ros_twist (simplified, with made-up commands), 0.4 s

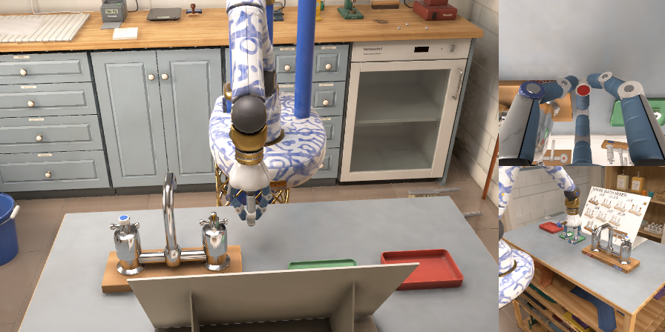R 455 -45 918, 1 0 -100, 50 86 0, 14, tips 0 -14 146, 15 7 147, -12 8 145. Base. Camera 1412 -102 1616, -86 5 -51, 6 100 -1

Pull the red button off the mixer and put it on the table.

twist: {linear: {x: -0.014, y: 0.017, z: -0.139}, angular: {x: 0.00, y: 0.00, z: 0.00}}
gripper: {position: 0.000}
thumb: {thumb_x: 0.000, thumb_y: -0.034, thumb_z: 0.018}
index: {index_x: 0.052, index_y: 0.026, index_z: 0.036}
middle: {middle_x: -0.042, middle_y: 0.022, middle_z: 0.027}
cmd_vel: {linear: {x: 0.000, y: 0.000}, angular: {z: 0.000}}
